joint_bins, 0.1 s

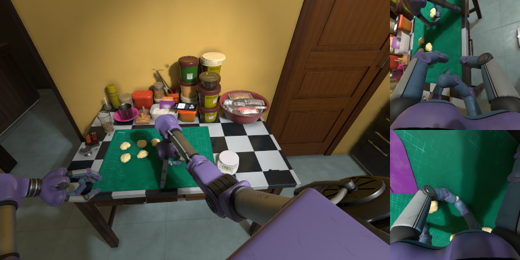R joints 36 5 59 42 -116 -8, 682 -307 4, 0 0 -100, 72 69 0, 1, tips 0 -9 163, 146 0 157, 0 12 163, -141 0 162. L joints 34 -1 62 86 -113 43, 684 48 108, 3 -76 -64, -100 -4 0, 36, tips 0 27 179, 35 0 179, 0 -28 179, 26 0 114. Camera 90 -48 779, 63 -43 -65, -57 -82 0

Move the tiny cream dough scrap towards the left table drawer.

128 128 128 128 128 128 0 128 129 128 128 128 128 128 126 128 128 128 128 128 128 128 128 128 128 47 128 128 128 128 128 128 128 128 128 128 128 128
